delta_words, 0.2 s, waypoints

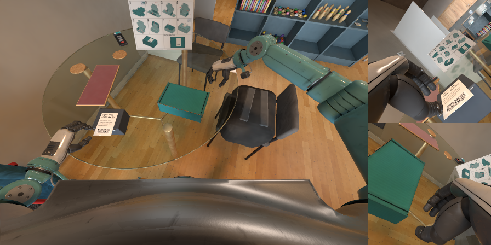R 154 432 450, 0 100 0, -84 0 54, 30, tips 15 24 124, 21 69 125, 4 69 125. L -368 434 184, 5 79 61, -6 61 -79, 23, tips 15 -28 124, 21 -66 125, 4 -66 125. Base. Head 0 62. Camera 564, 0 88 47, 100 0 0

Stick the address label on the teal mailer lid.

R away 1 open 1t500499500i500500500m500500500 L down 1 away 1 tipaway 0 close 1t500500500i500501500m500500500 B483479531
